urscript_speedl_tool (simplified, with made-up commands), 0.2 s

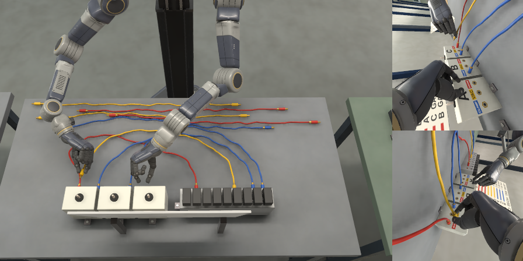R -409 1127 446, -5 51 -86, 100 -4 -8, 0, tips 14 37 125, 16 60 126, 7 44 65, -10 42 58, -22 41 52. L -179 1089 395, -2 68 -73, 100 4 0, 7, tips 15 -31 124, 15 -63 126, 6 -44 74, -9 -40 66, -21 -39 59. Base. Camera 1202, 0 88 47, 100 0 0

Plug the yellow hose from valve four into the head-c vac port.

right: speedl(in_tool([0.001, 0.077, 0.072, -0.19, 0.06, -0.08]), a=5)
right: rq_move(255)
right: set_thumb([0.000, 0.000, 0.000])
right: set_index([0.000, 0.000, 0.000])
right: set_middle([0.000, -0.001, 0.005])
right: set_ring([0.000, -0.002, 0.005])
right: set_little([-0.002, -0.006, 0.009])
left: speedl(in_tool([0.000, 0.000, 0.000, 0.00, 0.00, 0.00]), a=5)
left: rq_move(236)
left: set_thumb([0.000, 0.000, 0.000])
left: set_index([0.000, 0.000, 0.000])
left: set_middle([0.000, 0.000, 0.000])
left: set_ring([0.000, 0.000, 0.000])
left: set_little([0.000, 0.000, 0.000])
set_base([0.000, 0.000, 0.00])
